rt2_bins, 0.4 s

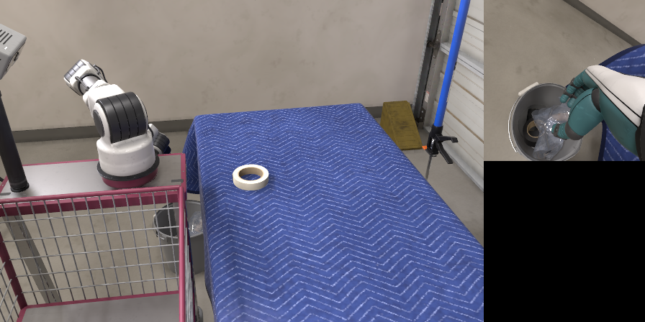R 788 -150 476, -21 6 -98, 94 -27 -22, 40, tips 15 19 124, 21 74 125, 4 74 125, -12 75 122. Camera -902 -307 1596, 85 -9 -52, -11 -99 -2

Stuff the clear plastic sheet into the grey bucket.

0 128 134 145 127 126 128 149 128 128 128 128 128 128 128 128 128 128 128 128
